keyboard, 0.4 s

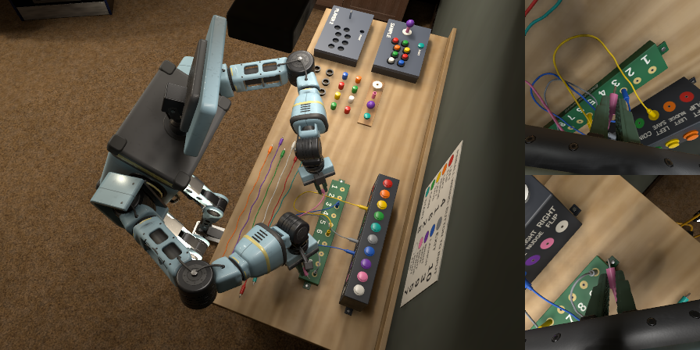R 122 1285 379, 21 93 -31, -83 0 -56, 11. L 199 1283 664, 29 93 -20, 93 -23 28, 11. Base. Camera 1396, -1 87 49, 100 1 0

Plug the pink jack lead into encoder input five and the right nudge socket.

R> d43 r6 w8 q15 x11 L> d14 r11 s44 k15 q7 l3 x11
